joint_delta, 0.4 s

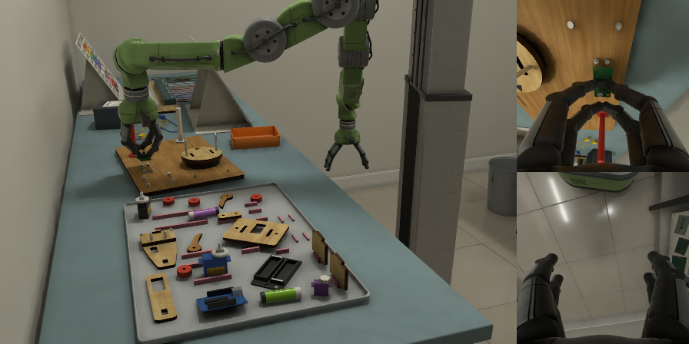R joints 92 -16 32 37 163 63 63, 71 -458 601, 0 0 -100, 99 13 0, 126, tips 18 -74 147, 18 74 147, -18 74 147, -18 -74 147. L joints 4 33 20 38 160 105 -10, 657 180 889, 9 -23 -97, 89 46 -2, 11, tips 18 12 147, 18 -16 147, -18 -6 145, -18 5 146. Torso joints 790. Base. Camera 259 1453 1314, 7 -93 -36, -100 -6 -3

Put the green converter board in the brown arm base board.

Rt500500500i500500500m500500500r500500500 L501500494498504491499489t500485494i500523490m500517491r500483491 B500500500
